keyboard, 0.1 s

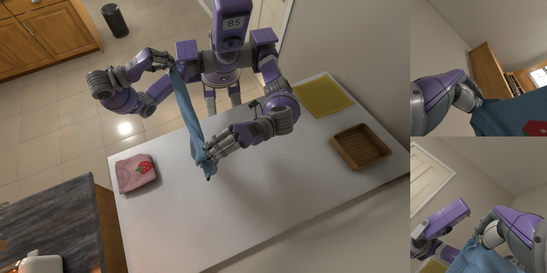R -163 466 524, 76 58 31, 53 -82 22, 0, tips 11 48 121, 23 49 123, 3 60 127, -13 51 122. L -31 467 211, -87 34 -36, 21 91 36, 0, tips 15 -47 121, 22 -54 125, 4 -53 124, -12 -50 122. Base. Camera 1833, -8 88 47, 100 9 0

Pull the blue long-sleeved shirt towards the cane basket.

-
